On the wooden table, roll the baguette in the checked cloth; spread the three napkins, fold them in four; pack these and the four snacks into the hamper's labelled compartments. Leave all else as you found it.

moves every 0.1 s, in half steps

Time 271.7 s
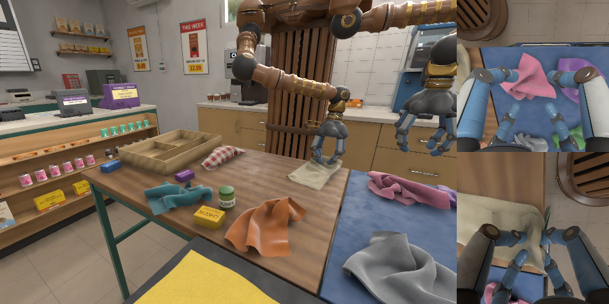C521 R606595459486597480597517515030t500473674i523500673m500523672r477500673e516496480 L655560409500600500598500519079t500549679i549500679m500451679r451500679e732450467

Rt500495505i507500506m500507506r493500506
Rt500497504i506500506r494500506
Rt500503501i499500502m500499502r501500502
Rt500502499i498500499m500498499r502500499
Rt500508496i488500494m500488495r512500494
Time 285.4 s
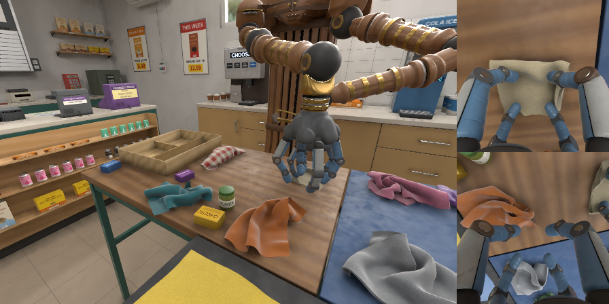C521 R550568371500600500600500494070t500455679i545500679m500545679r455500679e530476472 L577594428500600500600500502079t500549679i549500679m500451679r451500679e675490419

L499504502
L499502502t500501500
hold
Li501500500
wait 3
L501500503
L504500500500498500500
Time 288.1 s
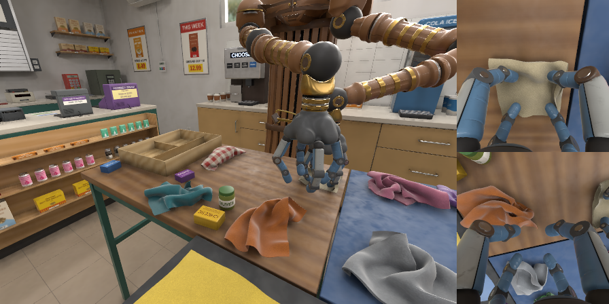C521 R550568371500600500600500494070t500455679i545500679m500545679r455500679e530476472 L587595423500600500599500516080t500550679i550500679m500450679r450500679e684489424

L499494502t500500501
L499486502t500499500
L499478504t500499500
L499470504i500499500m501500500e507480494
L501464503e505476493
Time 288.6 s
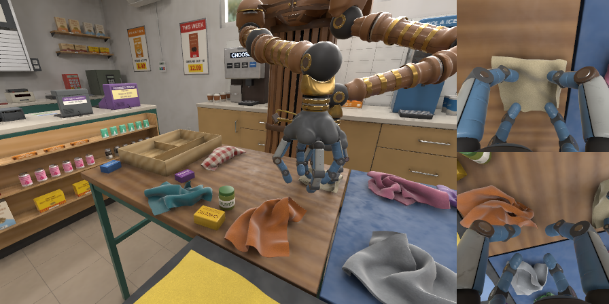C521 R550568371500600500600500494070t500455679i545500679m500545679r455500679e530476472 L587591423500600500599500516080t500550679i550501679m500450679r451500679e685487423

R500496511498504499500 L508456501500504500500e510470496
R503496514497506501500i499500500m500499500r501500500 L517448496500508500500t500499500i499500500r502500500e520462499
R504498517496512500500t500504499i494500498m500494498r506500498 L537440489500510500500i498500500m500502500r501500500e537448509
R510498519492518499500t500502500i498500500m500498500r502500500 L557434482502512501500t500498500r502500500e553434519
R511498520490522498500t500504499i495500498m500494498r506500498e451500504 L567434473502512501500t500496499i495500499m500505499r506500498e561430525
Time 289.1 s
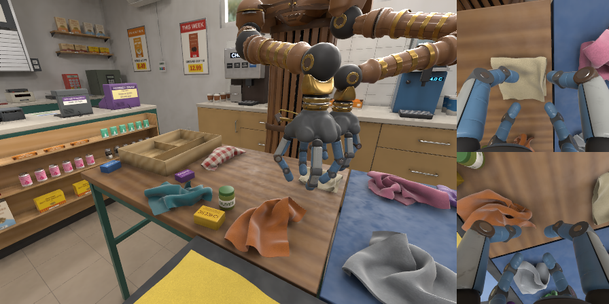C521 R552568373499600496599500484064t500458678i541500678m500541678r459500678e518477473 L595576420500600500600500508078t500548679i548500679m500451679r452500679e694473425

R513498520490526498500t500501501i500500501m500500501r500500501 L571440468500514500500t500498500i498500500m500502500r502500500
R512498518490526498500t500502499i497500499m500497499r503500499 L569452463500516500500
R511500515490526498500t500506498i491500497m500491497r509500497 L564464459501520498500i499500500m500501500
R509502514489526500500t500501500i500500501m500499500r501500500 L564470454501522498500t500499500i499500500
R508504512491526501500t500503499i496500499m500496499r504500499 L564474453500522500500r501500500e530454527
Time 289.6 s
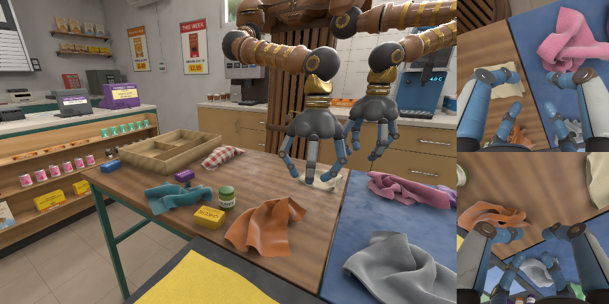C521 R555569376497599486592497460053t500463677i536500676m500535676r465500676e506477475 L614564409500600500600500491073t500546679i546500679m500454679r454500679e708457434

R508502512492526499500t500498502i504500503m500504503r496500503 L559480455500520500500i499500500e523462522
R508502512490526498500t500501500i497500500m500498500r502500500 L551486458500518500500
R505504509489526500500t500499502i502500502m500502502r498500502 L538492470498512499500
R506506507489526500500t500502499i496500499m500496499r504500499 L522496483498506499500
R505504504489526500500t500507497i490500496m500490496r510500496 L509496493
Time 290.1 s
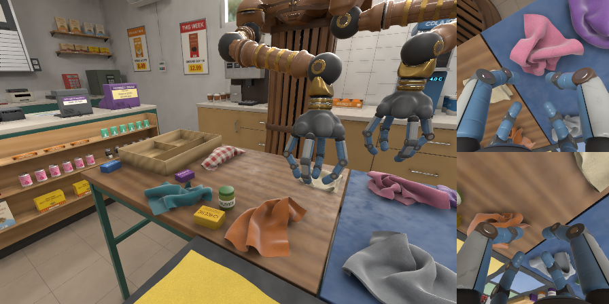C521 R557570378493597478578492438055t500462679i537500679m500537678r463500678e503478476 L626561398499600500597501477072t500545679i545500679m500454679r455500679e714451440

R503506503487524499500t500501500i499500500m500499500r501500500e502502501
R501508503484524498500t500502500i496500499m500497499r503500499
R501512503482522497500t500497502i504500503m500504503r496500503
R501518503482522497500t500500501i500500501m500501501r499500501
R499520502482522497500t500504499i494500498m500494498r506500498
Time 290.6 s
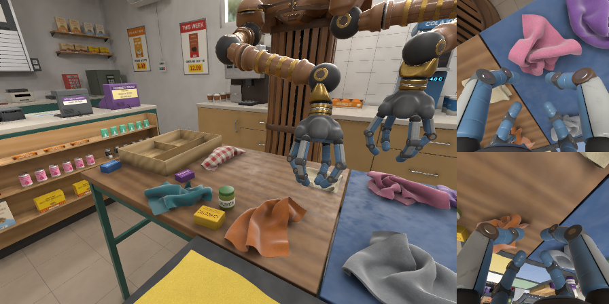C521 R558574377488593466562481424050t500464678i533500678m500534678r466500678e500480478 L626560398500600500597500477072t500545679i545500679m500454679r455500679e714451440

R500522500482522497500t500500501i501500500m500501500r499500500
R500526500482520497500t500503499i495500499m500495499r505500499
R498526499484518498500t500500501i503500502m500502502r498500502
R496520499486516497500t500503499i497500499m500497499r503500499e513516501
R498514499490512498500t500509496i489500495m500490495r511500495
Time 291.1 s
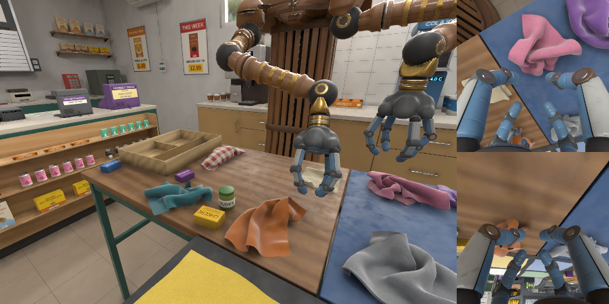C521 R557580376483588456547468418044t500467678i530500678m500531678r469500678e500486479 L626560398500600500597500477072t500545679i545500679m500454679r455500679e714451440

R498506499494508500500t500500501i502500501m500502501r498500501
R499502502t500497502
hold
R499498504
hold
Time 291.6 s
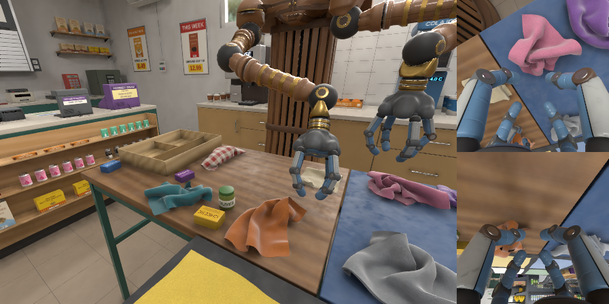C521 R557582375481587454543465417045t500467679i532500679m500532679r468500679e501487479 L626560398500600500597500477072t500545679i545500679m500454679r455500679e714451440

hold
R499500502
R498504499
R497510497
R496514494
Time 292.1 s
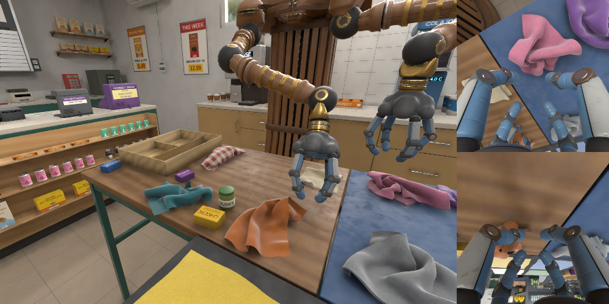C521 R557584374481587454543465417045t500467679i532500679m500532679r468500679e502488480 L626560398500600500597500477072t500545679i545500679m500454679r455500679e714451440

R497518492
R495520491
R495520491
R495520491
R495518491
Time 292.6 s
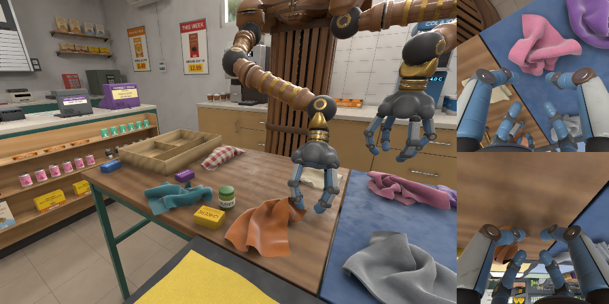C521 R555590371481587454543465417045t500467679i532500679m500532679r468500679e506491480 L626560398500600500597500477072t500545679i545500679m500454679r455500679e714451440

R494516493
R497510497
R498506499t500503500i498500500m500498500r502500500
R495502502t500504498i495500498m500495498r505500498
R492498503t500502500i498500500m500498500r502500500
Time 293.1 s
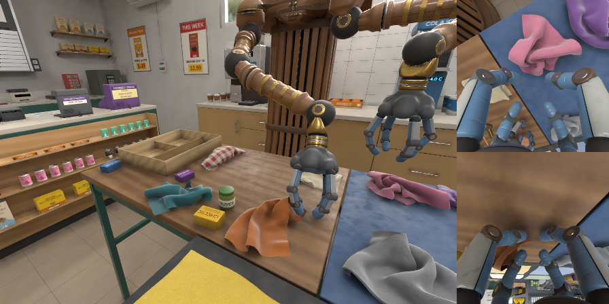C521 R554593369481587454543465417039t500471678i529500678m500529678r471500678e509493480 L626560398500600500597500477072t500545679i545500679m500454679r455500679e714451440

R490498504i499500500
R490498504t500504499i495500498m500495498r505500498
R490500504t500501500i499500500m500499500r501500500
R492498503t500504501i497500501m500497501r503500501e503496497
R492498503t500503501
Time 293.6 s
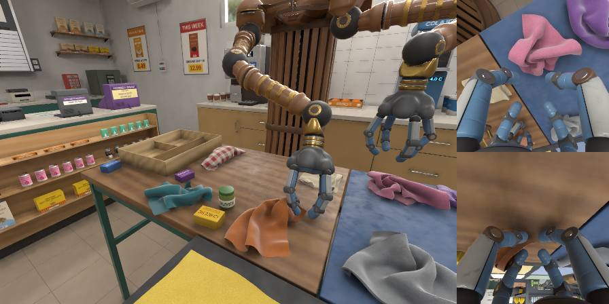C521 R552593370481587454543465417034t500474679i527500679m500527679r473500679e506493480 L626561398500600500597500477072t500545679i545500679m500454679r455500679e714451440

R490498503t500504501i496500501m500497501r504500501
R491500505t500505500i495500500m500495500r505500500
R491500505t500505500i494500500m500494500r506500500
R491500505t500506500i494500500m500494500r506500500
R491498505i495500500m500494500r505500500
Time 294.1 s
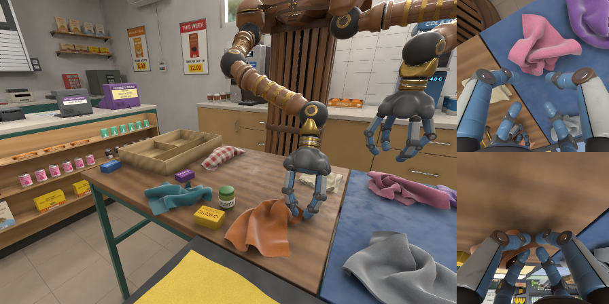C521 R549594370481587454543465417019t500481679i520500679m500521679r480500679e505493481 L626560398500600500597500477072t500545679i545500679m500454679r455500679e714451440

Rt500506497i491500496m500491496r509500496
Rt500511494i483500491m500483491r517500491
Rt500514492i480500488m500481488r520500488
Ri484500490m501484490r517499490
Rt500510494i485501491m501485491
hold
Rr516499490
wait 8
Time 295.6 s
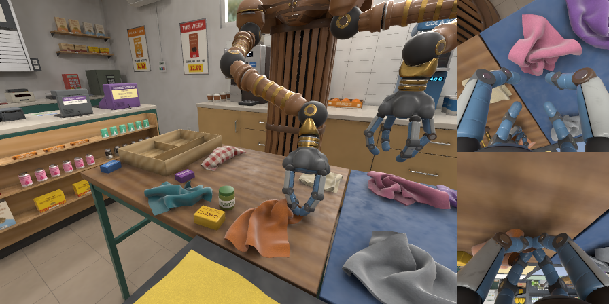C521 R549594370481587454543465417003t500488676i510499675m499511675r488501676e504493481 L626560398500600500597500477072t500545679i545500679m500454679r455500679e714451440

R500494506500496500500
R501490509504494501500
R503484514507488505500
R507478520509482506500
R507474525512478507500
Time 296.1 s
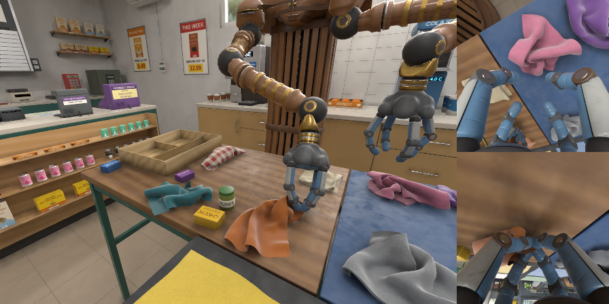C521 R550591372483588455550469419003t500488676i510499675m499511675r488501676e501491481 L626560398500600500597500477072t500545679i545500679m500454679r455500679e714451440

R508472527514474508500
R508474529513474510500e494470493
R507478531513474510500
R508480529512472507500
R507484531513470505500
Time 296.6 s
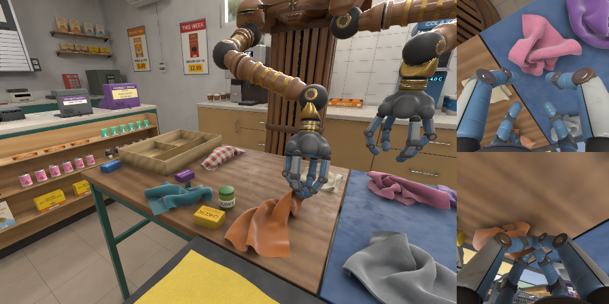C521 R553585380486592463573484433003t500488676i510499675m499511675r488502676e496484480 L626560398500600500597500477072t500545679i545500679m500454679r455500679e714451440

R504484532511472504500
R504486534511472504500
R506488535511472504500
R504488534511472504500
R501490535511472504500e489484500
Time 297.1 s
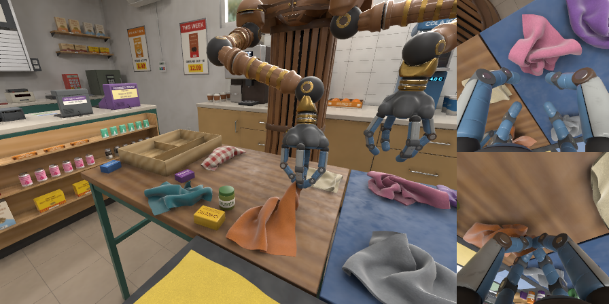C521 R554582388491594469588493452003t500488676i510499675m499511675r488502676e490480481 L626560398500600500597500477072t500545679i545500679m500454679r455500679e714451440

R503490536511470504500e492482499
R502492538511470504500e494488498
R500494537511472504500
R501494539509472504500
R501494539510470502500
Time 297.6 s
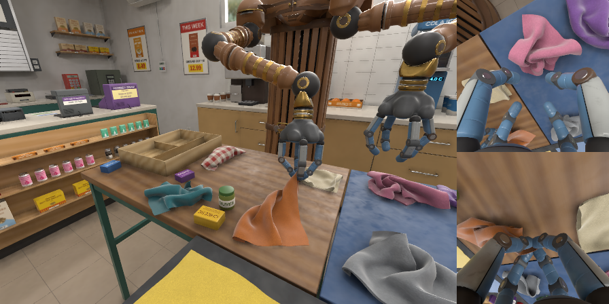C521 R555580399495597477598501481003t500488676i510499675m500511675r488502676e486476482 L626560398500600500597500477072t500545679i545500679m500454679r455500679e714451440

R499494540510470502500
R496494542507472503500
R496496542507470503500t500510494e488486502
R495496543509470504500i486501491e488486504
R495496545509470504500e484490507
